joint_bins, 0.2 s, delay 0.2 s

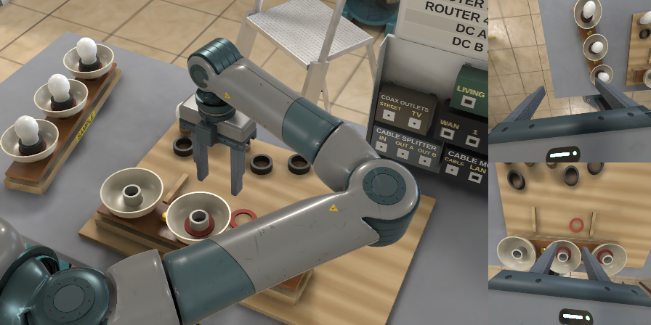R joints 96 46 -80 120 -79 100 -99, 505 -214 1024, -1 0 -100, -10 -100 0, 63. L joints -28 135 37 90 129 -90 25, 564 410 1205, 0 0 -100, 0 -100 0, 128. Torso joints 664. Base. Camera -264 -633 1917, 65 31 -70, 43 -90 -1

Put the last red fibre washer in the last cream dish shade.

116 129 122 124 114 118 101 138 128 128 128 128 128 128 128 255 128 128 128 128
